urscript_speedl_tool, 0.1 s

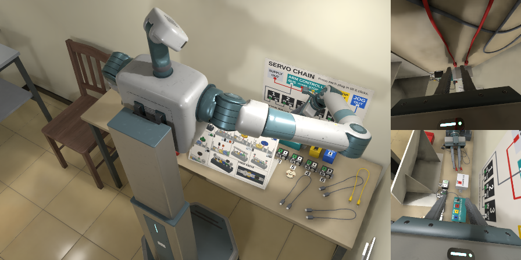R 356 1311 1192, -48 82 31, 54 0 84, 60. L 105 1499 1336, 81 53 -25, 29 -1 96, 28. Base. Camera 1528, -6 75 66, 100 8 0

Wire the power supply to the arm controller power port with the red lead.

speedl(in_tool([0.000, 0.000, 0.000, 0.00, 0.00, 0.00]), a=5) # right
rq_move(136) # right
speedl(in_tool([0.017, 0.003, 0.020, 0.00, 0.00, 0.00]), a=5) # left
rq_move(200) # left
set_base([0.000, 0.000, 0.00])
